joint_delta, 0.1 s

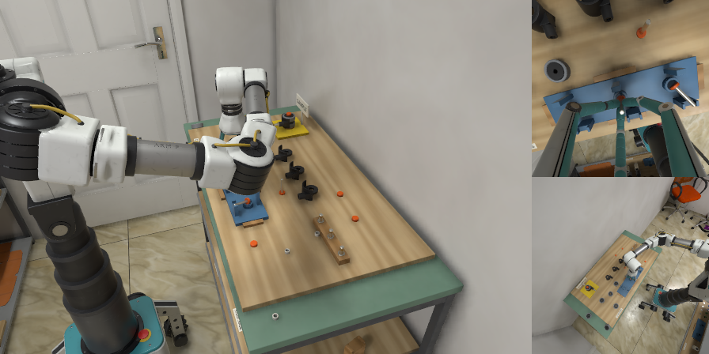R joints 73 16 -75 86 -110 98 31, 506 62 88, 0 0 -100, -82 -58 0, 4, tips 0 -7 199, 9 5 199, -7 4 199. Torso joints 335. Base. Camera 154 -884 782, 35 73 -59, 89 -45 -3

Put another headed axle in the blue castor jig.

R500500500500500500500496t500503499i494498498m505497498 B500500500
